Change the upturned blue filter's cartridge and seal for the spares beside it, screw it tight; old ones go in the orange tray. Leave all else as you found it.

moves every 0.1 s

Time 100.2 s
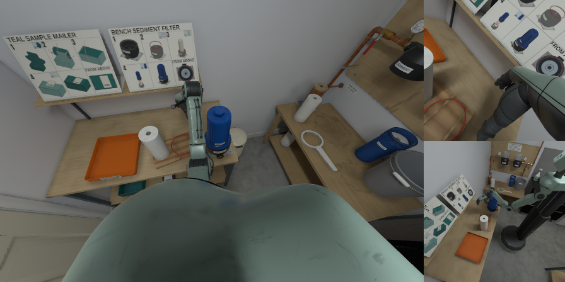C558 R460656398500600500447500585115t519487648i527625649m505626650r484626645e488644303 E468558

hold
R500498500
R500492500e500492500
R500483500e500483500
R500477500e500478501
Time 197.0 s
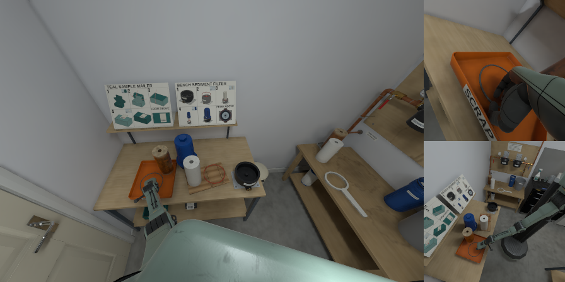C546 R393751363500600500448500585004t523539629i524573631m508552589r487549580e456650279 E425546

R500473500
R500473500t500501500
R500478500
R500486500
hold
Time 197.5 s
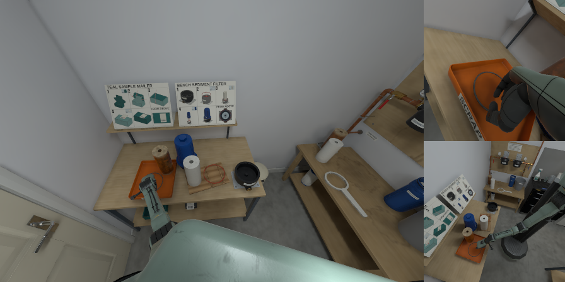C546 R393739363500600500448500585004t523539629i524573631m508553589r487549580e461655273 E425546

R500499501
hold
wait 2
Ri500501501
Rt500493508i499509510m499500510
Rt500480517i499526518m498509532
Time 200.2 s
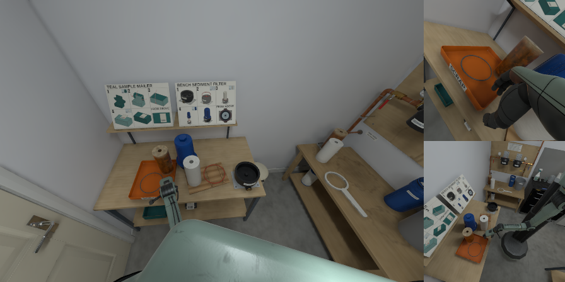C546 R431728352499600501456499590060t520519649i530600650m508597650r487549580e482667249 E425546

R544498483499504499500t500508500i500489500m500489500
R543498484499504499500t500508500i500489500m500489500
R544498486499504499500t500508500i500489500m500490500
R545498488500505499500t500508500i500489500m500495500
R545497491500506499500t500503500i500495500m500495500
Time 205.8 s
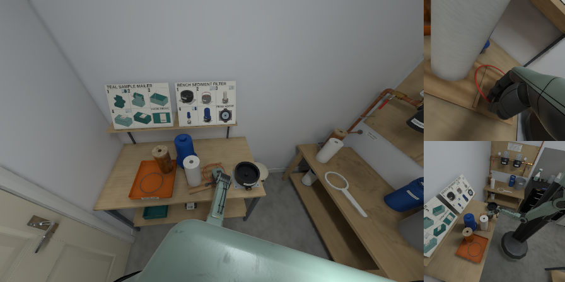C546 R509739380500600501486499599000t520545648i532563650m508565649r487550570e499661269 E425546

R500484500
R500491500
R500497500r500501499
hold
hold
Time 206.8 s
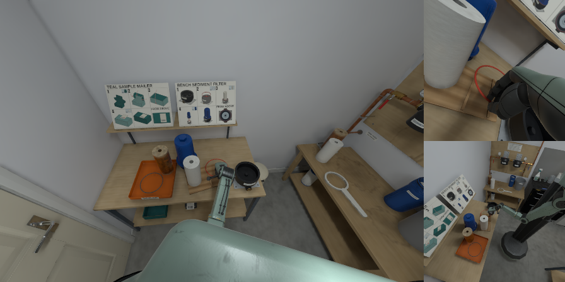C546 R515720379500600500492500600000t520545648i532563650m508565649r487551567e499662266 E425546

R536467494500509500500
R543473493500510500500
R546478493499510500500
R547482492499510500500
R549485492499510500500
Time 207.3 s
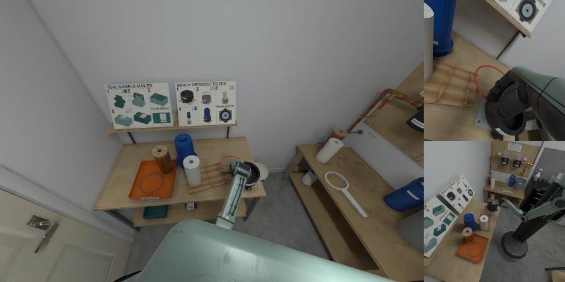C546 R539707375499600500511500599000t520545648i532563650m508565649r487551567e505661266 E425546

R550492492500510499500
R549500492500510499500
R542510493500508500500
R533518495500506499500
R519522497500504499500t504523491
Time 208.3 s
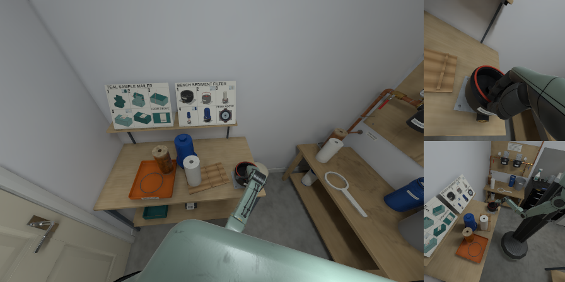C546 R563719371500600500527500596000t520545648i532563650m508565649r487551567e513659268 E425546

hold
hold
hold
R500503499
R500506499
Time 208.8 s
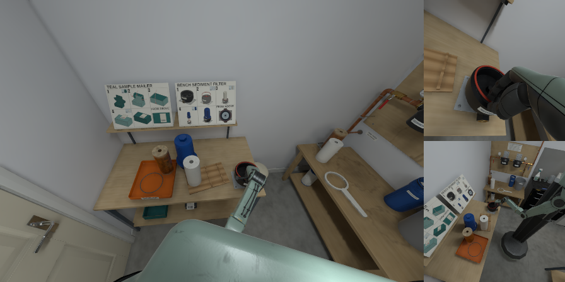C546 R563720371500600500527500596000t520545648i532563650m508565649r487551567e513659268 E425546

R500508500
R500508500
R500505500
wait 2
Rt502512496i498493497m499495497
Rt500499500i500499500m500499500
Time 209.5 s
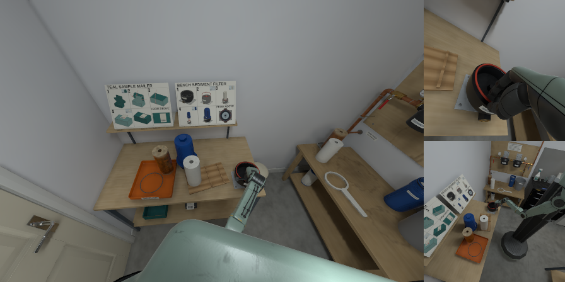C546 R563723371500600500527500596000t520545648i532563650m508565649r487551567e513659268 E425546

Ri500501500m500501500
hold
Rt500500499i500501500m500501500
Rt500499500i500501500m500501500
Rt500496500i500504500m500504500
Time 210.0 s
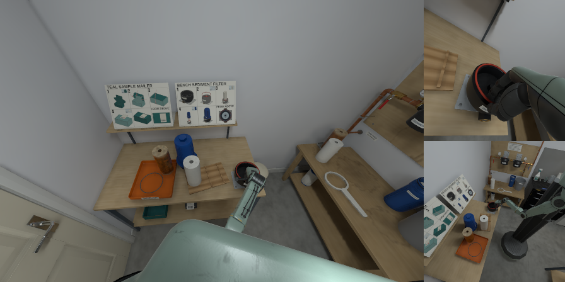C546 R563723371500600500527500596005t520542648i532566650m508567650r487551567e513659268 E425546

Rt500496500
Rt500496500
Rt500499500i500502500m500502500r500499502
Rt500501501i499504500r500499506
Ri499503500r500497508
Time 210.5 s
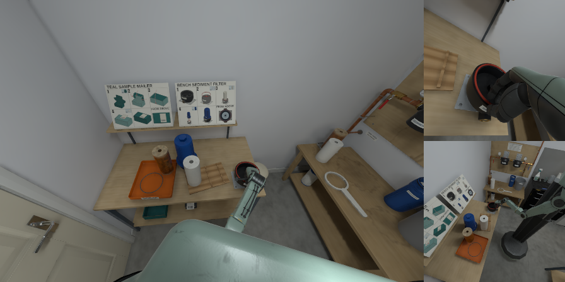C546 R563723371500600500527500596013t520539648i531571650m508571650r487550571e513659268 E425546

Rt500499500i499505499m500503500r500498508
Ri500503500r500499506
Rt500498500i500502500
Rr500500502
R500497500
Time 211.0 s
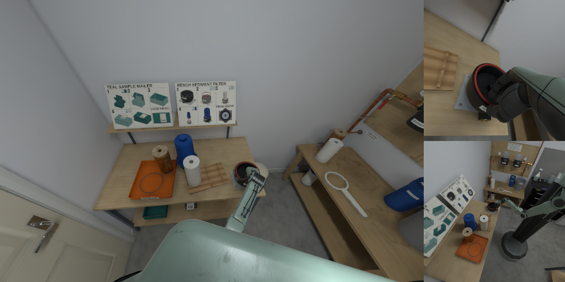C546 R563723371500600500527500596018t520537649i531575650m508574650r487548579e513659268 E425546

R500494500
R500490500
R500485500
R500481500
R500480500
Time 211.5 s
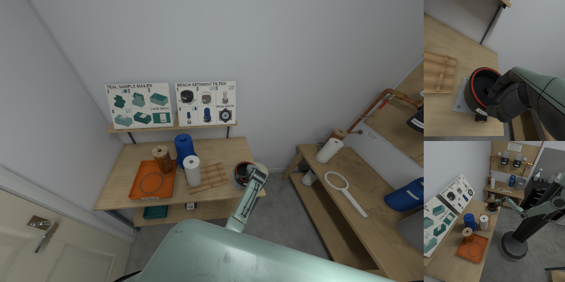C546 R563715371500600500527500596018t520537649i531575650m508574650r487548579e513659268 E425546

R500484500
R500491500
hold
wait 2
Rt500499501i500503501m500501501
Rt499489502i500515503m500509502r500499506
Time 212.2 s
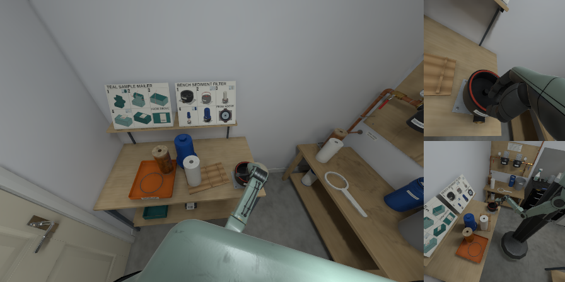C546 R563712371500600500527500596019t520537649i531575650m508574650r487548579e513659268 E425546

Rt499471503i499533503m499522504r499503531
Rt500460500i498538500m498539501r498526557
Rt501462496i496533496m497540498r496566557
Ri497519496r498567533
Rm499513497r500544508
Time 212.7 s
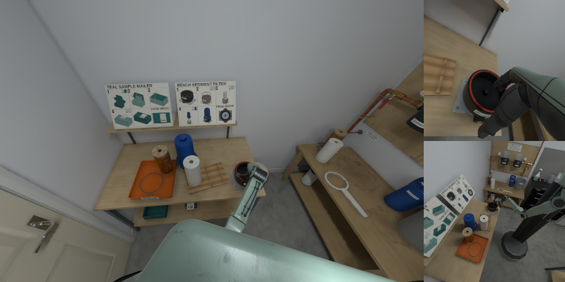C546 R563712371500600500527500596112t519491648i528623650m506621651r483604647e513659268 E425546

Rr501519498
Rr500511498
hold
hold
hold
hold
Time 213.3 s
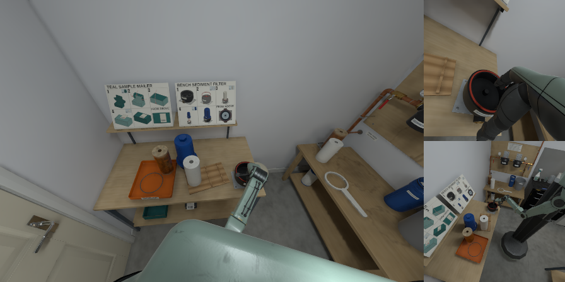C546 R563712371500600500527500596115t520487647i527623650m506625649r484626645e513659268 E425546

R493492501
R485484502500498500500
R474477504500497500500
R465473506500496500500
R460473507500495500500
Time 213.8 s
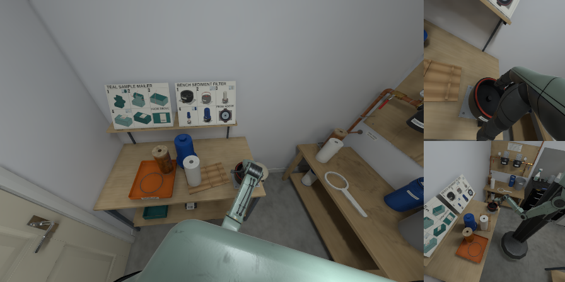C546 R552703373500600501523499597115t520487647i527623650m506625649r484626645e509660268 E425546

R457474508499494500500
R455475509499494501500
R455476509500494501500
R455476508500494501500
R454476508500494501500
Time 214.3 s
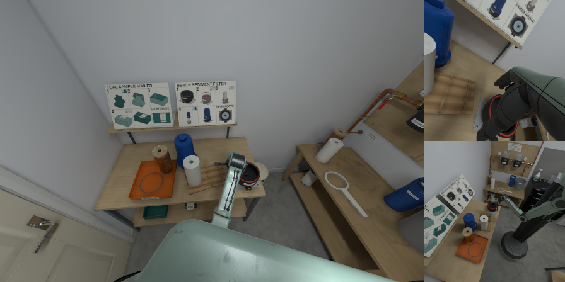C546 R527689377500600500513500599115t520487647i527623650m506625649r484626645e502661269 E425546

R454476508500494500500
R455476508499494500500
R455477508499493501500
R455478508500493501500
R453481508500494501500
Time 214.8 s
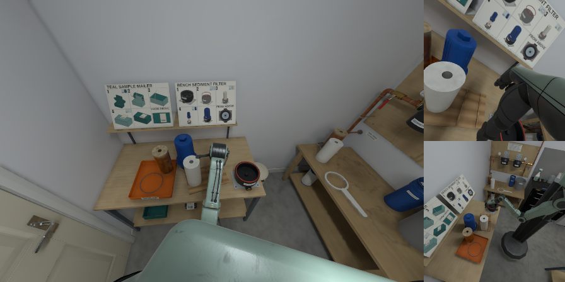C546 R502676381501600500500500600115t520487647i527623650m506625649r484626645e496659276 E425546

R451485508500494501500
R450492509500494500500
R450500509500494500500
R453508508500494501500
R458514507500495501500
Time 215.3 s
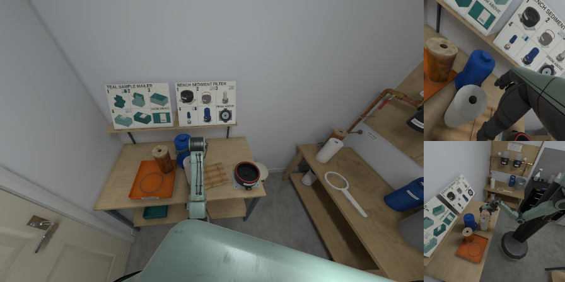C546 R475674386501600500489500599115t520487647i527623650m506625649r484626645e487656281 E425546

R472518505500497501500
R486518503501498501500
R495512501
hold
R500500500
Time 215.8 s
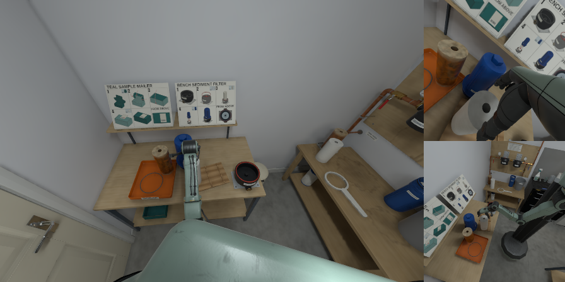C546 R466681388500600500486500599115t520487647i527623650m506625649r484626645e484657280 E425546

R500500500500500500500
hold
hold
hold
R500500499
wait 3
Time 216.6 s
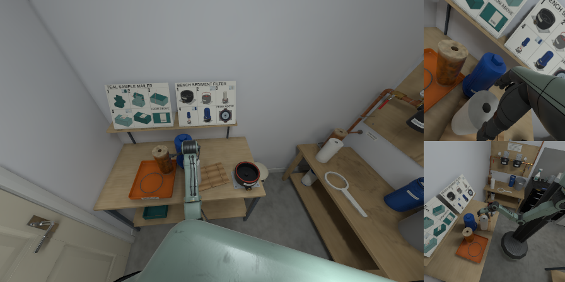C546 R466681387500600500486500599115t520487647i527623650m506625649r484626645e485657279 E425546

hold
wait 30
R500506499
R500513498
R500517497
R500518498
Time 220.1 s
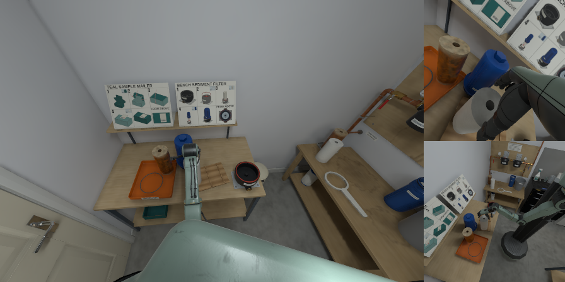C546 R466686387500600500486500599115t520487647i527623650m506625649r484626645e485658277 E425546

R500518500
R500517500t500507501i500499500m500497500r500498500
R500512500t500510501i500495500m500494500r500494500
R500506500t500512501i500494500m500491500r500491500
Rt500503501i500502499m500490500r500490500
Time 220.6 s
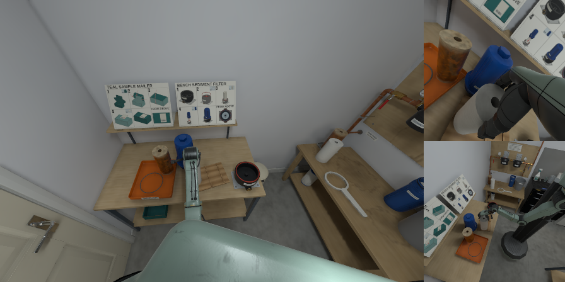C546 R466692387500600500486500599107t520493648i527621650m506619649r484618645e485659276 E425546

R500503499m500489500r500490500
R500503500t500519502i500494502m500495501r500498500
Rt501539501i499483504m500492501
Rt502552498i499476504m500488501
Ri499475504m500484500
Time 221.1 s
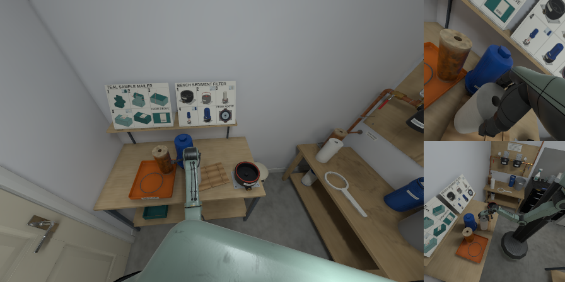C546 R466693387500600500486500599104t520497649i527622650m505619649r484614645e485659276 E425546

Rt502546497i499474504
R500503501
hold
hold
R500500500
R500497500
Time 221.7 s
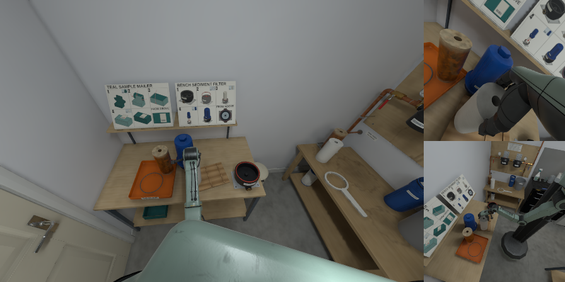C546 R466693387500600500486500599104t520497648i527622650m505619649r484615645e485659275 E425546

R500494500
R500489500
R500481500
R500477500
R500477500t500546497m501483500
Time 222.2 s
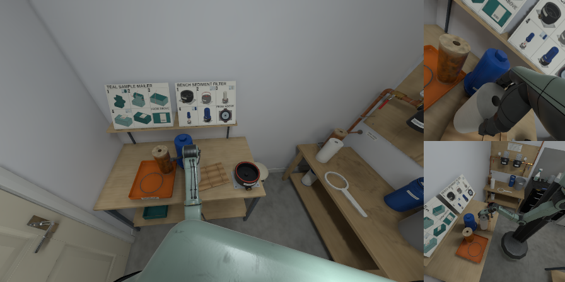C546 R466686387500600500486500599104t520497648i527622650m505619649r484615645e485658277 E425546

R500480500
R500488500
R500495500
hold
hold
hold
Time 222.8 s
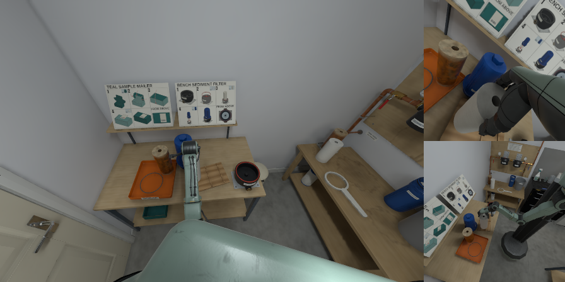C546 R466681387500600500486500599104t519497648i528622650m505620649r484615645e485657279 E425546

R504491500500501500500
R509483500500502500500
R516476500500503500500
R522474500500505500500
R530475501500506500500
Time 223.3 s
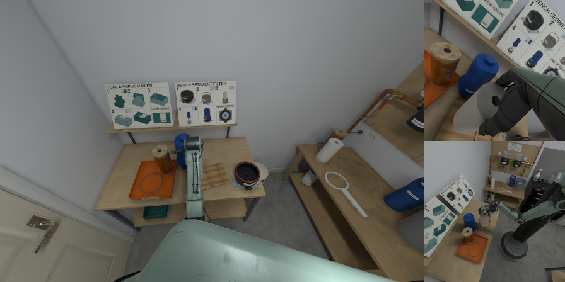C546 R473672387500600500491500600104t519497648i528622650m505620650r484615645e486656282 E425546

R536477501500506500500
R543479501500506500500
R548481501500506499500
R550484501500506499500
R551484501500505500500
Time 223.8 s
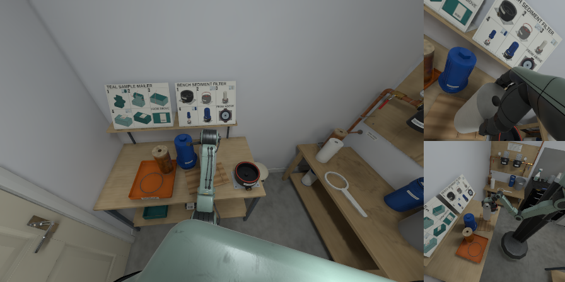C546 R497662388500600500502500600104t519497648i528622650m505620650r484615645e495653286 E425546

R551485501500505500500
R551485502500505499500t502545498i498473504m501482500
R551485502499505499500
R552485501500505499500
R552487501500505500500
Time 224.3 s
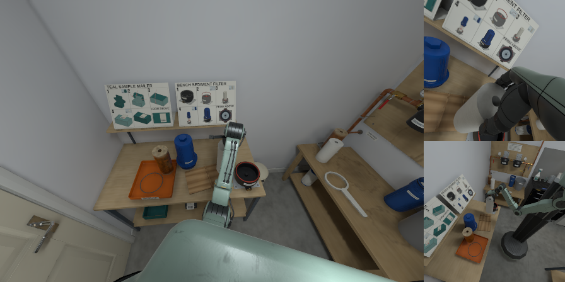C546 R526654389500600500512500599104t519497648i527622650m505619650r484615645e508647292 E425546

R552488501500505500500
R553491501500505499500
R552495501501505499500
R546499501501505499500
R539504501500505499500
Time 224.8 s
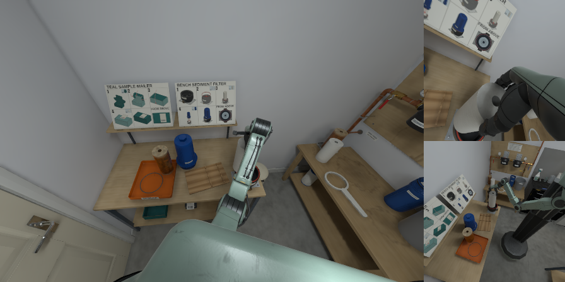C546 R554651390500600500521500598104t519497648i527622650m505619650r484615645e521641295 E425546

R531510501500504499500
R524515500501504500500
R515521500501503500500
R508525499500502499500
R503525500
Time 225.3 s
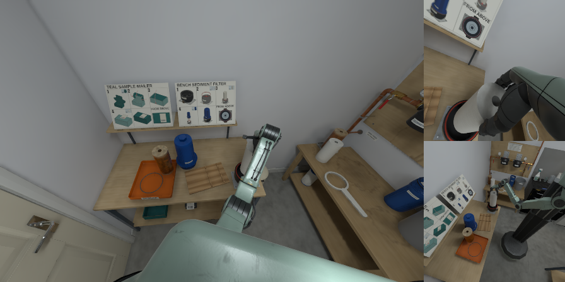C546 R566661391500600499527501596104t519497648i527622650m505619650r484615645e524641293 E425546

R500524500
R499522499
R499518499
R499511499
hold
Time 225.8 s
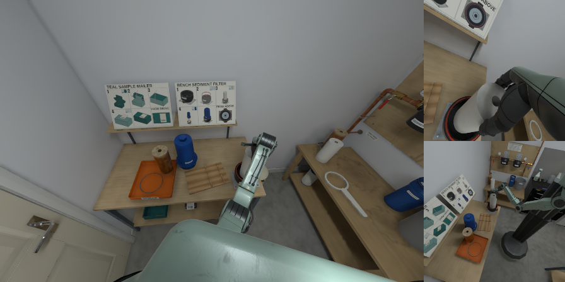C546 R566673390500600499527501596104t519497648i527622650m505619650r484615645e523644290 E425546

R500498500
hold
hold
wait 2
R499498499
hold
